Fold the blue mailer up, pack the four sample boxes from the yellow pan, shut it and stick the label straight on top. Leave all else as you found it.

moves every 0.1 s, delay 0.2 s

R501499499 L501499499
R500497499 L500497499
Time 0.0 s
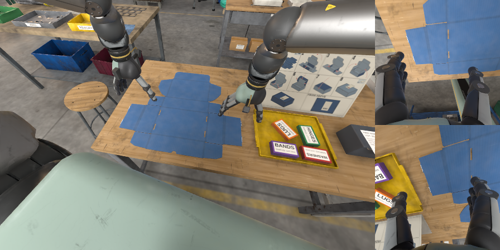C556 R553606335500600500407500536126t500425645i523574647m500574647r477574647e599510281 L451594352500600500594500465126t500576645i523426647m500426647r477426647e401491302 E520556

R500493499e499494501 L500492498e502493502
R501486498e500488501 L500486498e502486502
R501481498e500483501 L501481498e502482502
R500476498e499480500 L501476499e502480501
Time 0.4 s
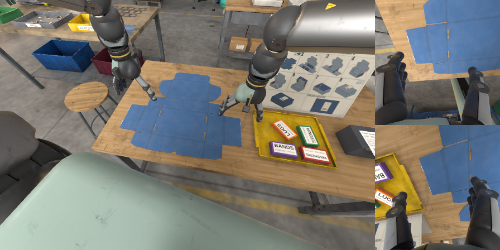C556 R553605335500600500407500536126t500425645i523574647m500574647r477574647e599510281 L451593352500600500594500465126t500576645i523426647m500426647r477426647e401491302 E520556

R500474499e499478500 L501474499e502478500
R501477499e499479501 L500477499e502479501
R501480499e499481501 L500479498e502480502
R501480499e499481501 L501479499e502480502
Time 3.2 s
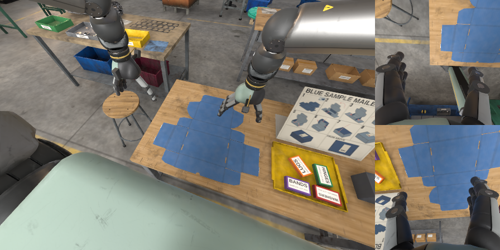C557 R553606334500600499407501536126t500425645i523574647m500574647r477574647e602510279 L452595351501600499594499465126t500576645i523426647m500426647r477426647e403491300 E521556

hold
hold
hold
hold
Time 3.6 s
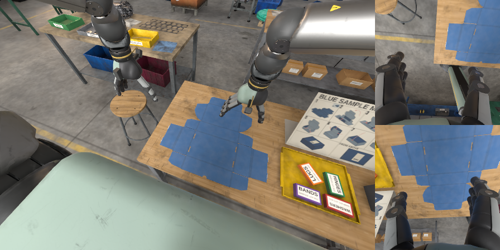C556 R553606335499600500407499536126t500425645i523574647m500574647r477574647e599511281 L452593352500600501593501465126t500576645i523426647m500426647r477426647e400491303 E520556

hold
hold
hold
hold
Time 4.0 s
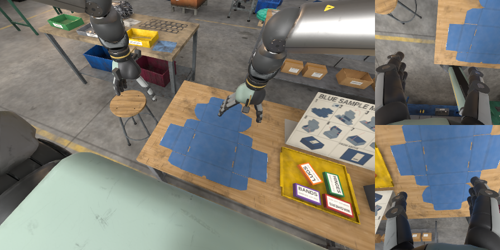C556 R553606335500600499407500535126t500425645i523574647m500574647r477574647e600510280 L451594352501600500594499465126t500576645i523426647m500426647r477426647e402491302 E520556

R502499498
E494500
E474500
E444500
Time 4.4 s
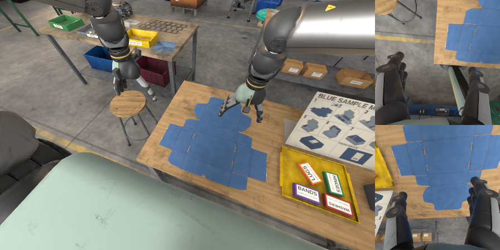C556 R552606335500600500406500535126t500425645i523574647m500574647r477574647e598510281 L450594352500600500594500465126t500576645i523426647m500426647r477426647e400491302 E520556

E418500
E409500
E424500
E453500
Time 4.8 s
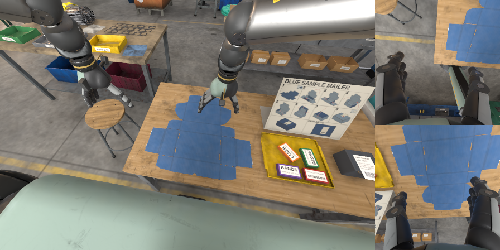C556 R520606346500600500400500507126t500425645i523574647m500574647r477574647e581510308 L418594332500600500600500494126t500576645i523426647m500426647r477426647e385491270 E503556

hold
hold
hold
hold
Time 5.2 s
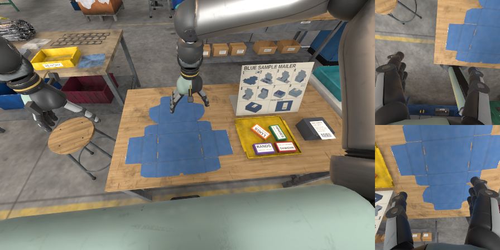C556 R502606348500600500400500490126t500425645i523574647m500574647r477574647e568510320 L403594318500600500600500510126t500576645i523426647m500426647r477426647e381491251 E494556

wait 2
Li500499500r500499500
Li500494497r500494497
Li500484492r500484492
Li500480488r500480488
Li500482489r500482489
Li500487491r500487491
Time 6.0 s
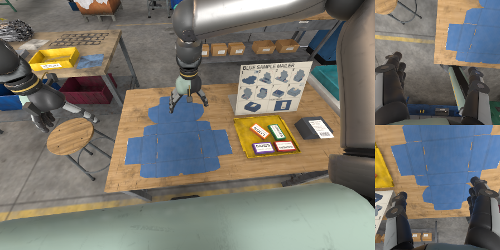C556 R502606348500600500400500490126t500425645i523574647m500574647r477574647e567510320 L403594318500600500599500510126t500576645i523416642m500426647r477416642e381491251 E494556

Li500491493r500491493
hold
hold
hold
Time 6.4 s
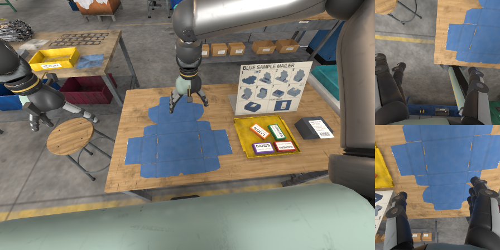C556 R502606348500600500400500490126t500425645i523574647m500574647r477574647e567510320 L403594318500600500599500510126t500576645i523399631m500426647r477399631e381491251 E494556

L499499498500498500500
L496499497501496500500
L493499496501492500500
L490500495502488499500e495503493
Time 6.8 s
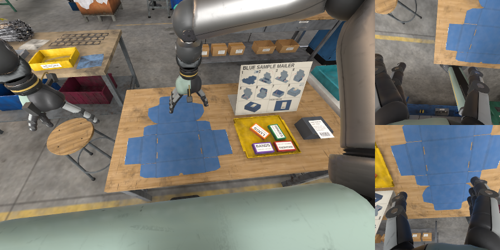C556 R502606348500600500400500490126t500425645i523574647m500574647r477574647e567510320 L402594317500600500599500512126t500576645i523398629m500426647r477398629e380492250 E494556

L486501493502485499500e494504489
L483502490502481499500e491507486
L481504489503478499500e489509483
L481505488503475498500e488511481
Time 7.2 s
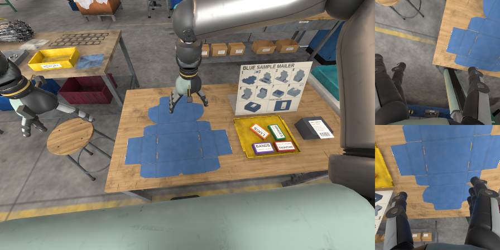C556 R502606348500600500400500490126t500425645i523574647m500574647r477574647e567510320 L397594315502600503595498532126t500576645i523398629m500426647r477398629e376494244 E494556

L481508486502472497500e487514480
L482511484502470496500e486517479
L484515484501468494500e485520478
L488519483501466493500
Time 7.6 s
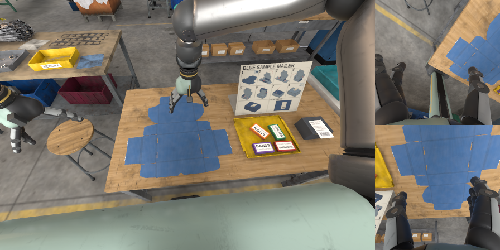C556 R502606348500600500400500490126t500425645i523574647m500574647r477574647e567510320 L388598310504600508574492566126t500576645i523398629m500426647r477398629e370500233 E494556

L492522483500465493500
L498525484499465491500
L504528486497466490500e485535487
L511531488496466490500e485540491
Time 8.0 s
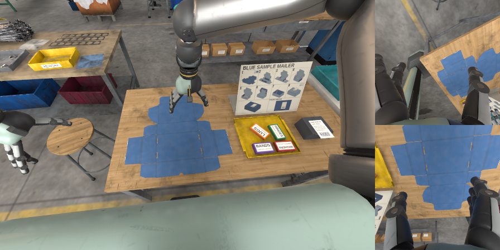C556 R502606348500600500400500490126t500425645i523574647m500574647r477574647e568510320 L383607304511599513529485594126t500576645i523398629m500426647r477398629e364512224 E494556

L518533491495466489500e486542495
L524532494494467489500e488542500
L530532496492468489500e489545505
L535530498491471489500e492544511
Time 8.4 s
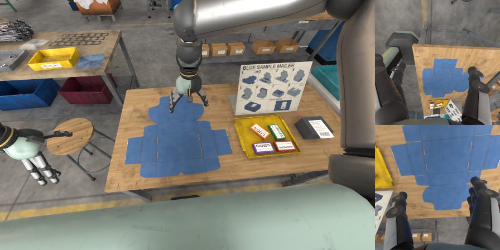C556 R502606348500600500400500490126t500425645i523574647m500574647r477574647e568511320 L388622300521597515475491596126t500576645i523398629m500426647r477398629e358530221 E494556

L540528500490473490500e493541516
L543525501490475491500e496537521
L544521502490477493500e498535524
Re498501501 L544519502489478494500e500531529
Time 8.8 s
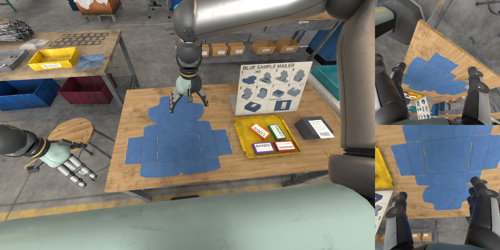C556 R502605348500600500400500490126t500425645i523574647m500574647r477574647e568510320 L404635300531594512436511576126t500576645i523398629m500426647r477398629e355547227 E494556

L542516501488480496500e502526533
L544514501488479498500e504522539
L539512500489482500500e505516537
L531509498491485502500e506510534
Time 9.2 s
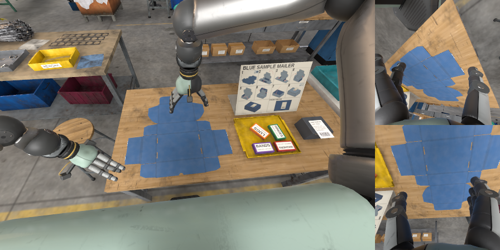C556 R502606348500600500400500490126t500425645i523574647m500574647r477574647e568511320 L423643301535593507417528549126t500576645i523398629m500426647r477398629e356559241 E494556

L527507498492486503500e508504536
L522506498493486504500e509500535
L517505498494487506500e509499533
L512504497495489506500e510496530
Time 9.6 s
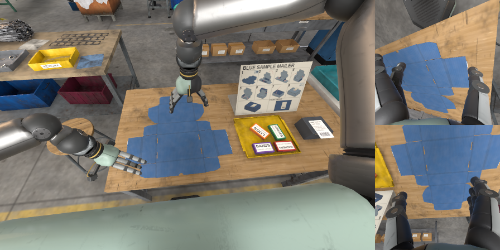C556 R502606348500600500400500490126t500425645i523574647m500574647r477574647e567511320 L435648300532595502408530524126t500576645i523398629m500426647r477398629e359561255 E494556

L509503498496489507500e509494528
L505502499498490507500e510493525
L503502498499491507500e508490522
L501501499499492506500
